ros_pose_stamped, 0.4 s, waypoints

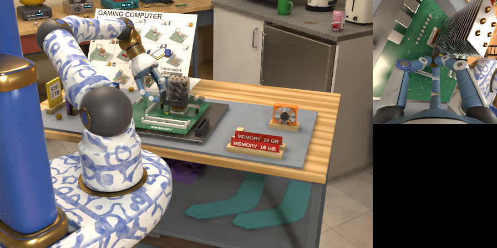R 468 246 74, 2 -62 -79, -90 -36 26, 10, tips 0 -15 145, 9 2 145, -10 9 145. Base. Camera -520 -761 638, 67 61 -43, 67 -75 -2
pose: {position: {x: 0.4677, y: 0.2457, z: 0.0739}, orientation: {x: 0.804, y: -0.497, z: 0.180, w: 0.273}}
gripper: {position: 0.0096}
thumb: {thumb_x: 0.0000, thumb_y: -0.0152, thumb_z: 0.1454}
index: {index_x: 0.0091, index_y: 0.0019, index_z: 0.1448}
middle: {middle_x: -0.0105, middle_y: 0.0090, middle_z: 0.1453}
base: {forward: 0.0000, left: 0.0000, turn_left: 0.000}

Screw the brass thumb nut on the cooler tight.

pose: {position: {x: 0.4669, y: 0.2449, z: 0.0756}, orientation: {x: 0.802, y: -0.502, z: 0.173, w: 0.275}}
gripper: {position: 0.0000}
thumb: {thumb_x: 0.0000, thumb_y: -0.0117, thumb_z: 0.1433}
index: {index_x: 0.0051, index_y: 0.0009, index_z: 0.1433}
middle: {middle_x: -0.0060, middle_y: 0.0046, middle_z: 0.1428}
base: {forward: 0.0001, left: -0.0001, turn_left: 0.000}
